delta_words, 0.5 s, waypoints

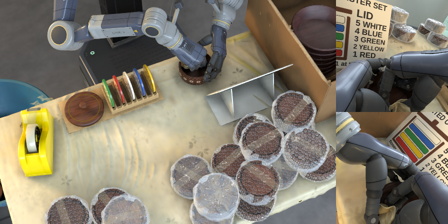R 67 1379 999, 10 98 20, 89 0 -45, 0, tips 13 37 125, 27 48 124, 7 52 128, -10 43 56, -22 42 51. L 64 1369 987, -74 57 -35, -42 2 91, 96, tips 17 5 125, 31 -126 113, 4 -115 123, -13 -112 119, -28 -98 106. Camera 1408, -2 86 51, 100 2 0

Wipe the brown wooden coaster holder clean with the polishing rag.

R left 22 down 2 near 26 tipnear 23 ccw 16 tipleft 17t504523492i494493497m498486492r500500500l500500500 L left 2 down 4 tipaway 1 tipleft 1 close 1t498466502i500499499m500524503r501508503l501501500
